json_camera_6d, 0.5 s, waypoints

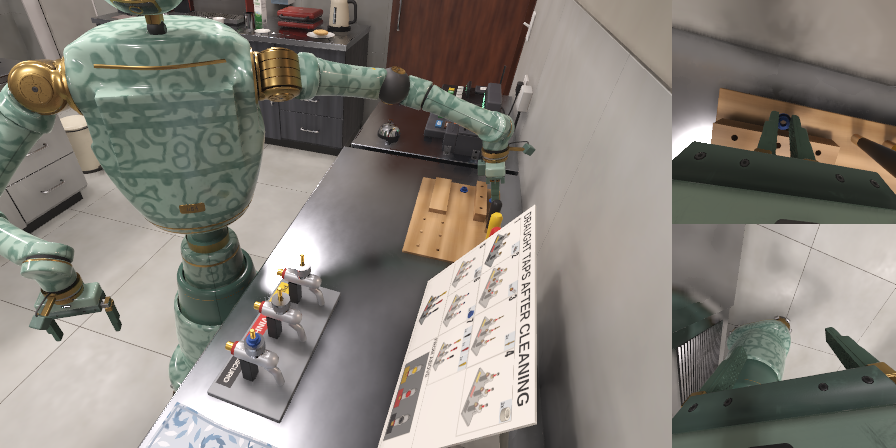R -556 237 877, -3 79 61, -97 13 -20, 110. L 459 -80 1126, 22 82 54, -31 58 -76, 16. Base. Camera 1561, 2 -79 -61
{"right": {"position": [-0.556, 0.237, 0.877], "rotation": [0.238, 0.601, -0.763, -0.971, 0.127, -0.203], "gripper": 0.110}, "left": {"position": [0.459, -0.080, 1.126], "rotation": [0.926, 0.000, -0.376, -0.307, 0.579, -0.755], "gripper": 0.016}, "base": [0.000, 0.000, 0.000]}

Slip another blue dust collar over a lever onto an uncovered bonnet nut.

{"right": {"position": [-0.556, 0.237, 0.877], "rotation": [0.238, 0.601, -0.763, -0.971, 0.127, -0.203], "gripper": 0.110}, "left": {"position": [0.457, -0.086, 1.119], "rotation": [0.925, -0.006, -0.379, -0.307, 0.575, -0.759], "gripper": 0.010}, "base": [0.000, 0.000, 0.000]}
